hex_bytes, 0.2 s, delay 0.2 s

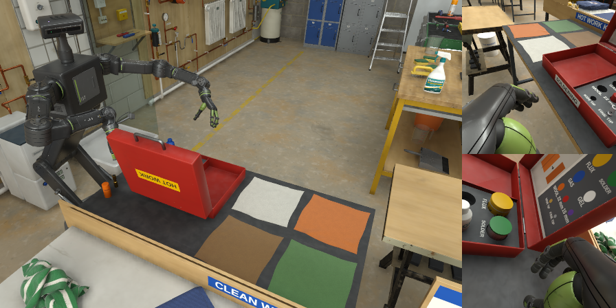R -471 868 1223, 1 100 0, 54 0 -84, 31, tips 15 24 124, 24 70 126, 6 70 125, -10 40 66, -21 39 60. L -139 847 1571, -35 79 -50, -83 -2 56, 96, tips 15 12 123, 21 -106 124, 4 -106 125, -13 -107 122, -28 -104 102. Base. Camera 996, 0 56 83, 100 -1 0

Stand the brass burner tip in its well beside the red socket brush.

73B7D08897FA8087C2ABF800800800800800800800800800800800800800800800800800800800800800000800800800800800800800800800800800800800800800800800800
